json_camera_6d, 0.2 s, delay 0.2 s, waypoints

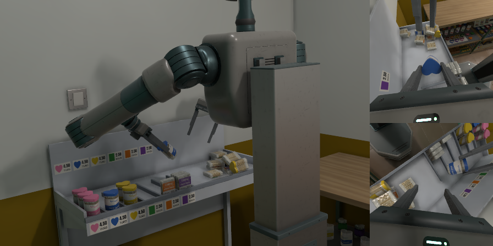R 66 62 1978, -36 93 9, -93 -36 9, 88. L -98 111 1899, 68 60 42, 46 10 -88, 60. Base. Camera 630, -5 -98 -19
{"right": {"position": [0.066, 0.062, 1.978], "rotation": [-0.117, 0.051, -0.992, -0.927, -0.364, 0.090], "gripper": 0.088}, "left": {"position": [-0.098, 0.111, 1.899], "rotation": [0.574, -0.791, 0.211, 0.461, 0.099, -0.882], "gripper": 0.060}, "base": [0.000, 0.000, 0.000]}

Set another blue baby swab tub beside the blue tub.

{"right": {"position": [0.105, 0.118, 1.995], "rotation": [-0.645, 0.052, -0.763, -0.758, -0.176, 0.628], "gripper": 0.084}, "left": {"position": [-0.181, 0.134, 1.824], "rotation": [0.873, -0.461, -0.161, 0.034, 0.386, -0.922], "gripper": 0.058}, "base": [0.000, 0.000, 0.000]}
